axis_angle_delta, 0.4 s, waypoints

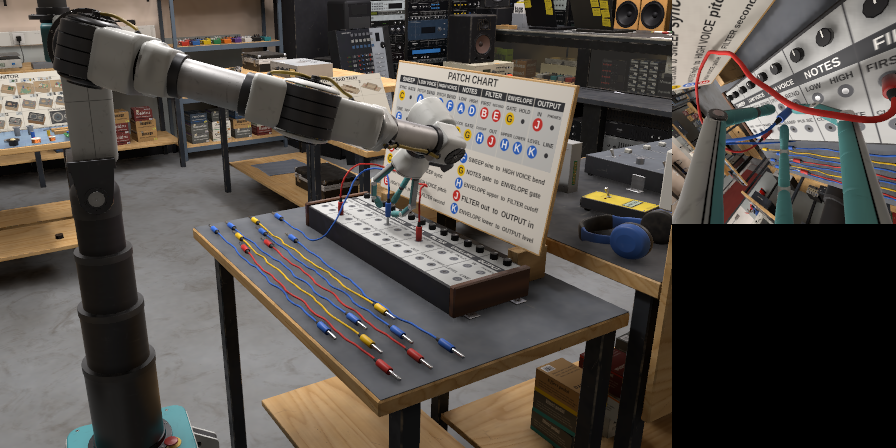R 658 -80 111, -2 60 -80, -79 -51 -35, 30, tips 0 -22 200, 18 10 200, -19 11 200. Base. Camera -19 -1448 607, 34 88 -34, 93 -37 -2

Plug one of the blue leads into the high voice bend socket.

position: -0.2 0.4 0.5; rotation: -1.00 -0.02 0.02 17.5; gripper: 3.1; thumb: 0.0 0.0 0.0; index: 0.1 0.1 0.0; middle: 0.0 0.0 0.0
base: 0.0 0.0 0.0
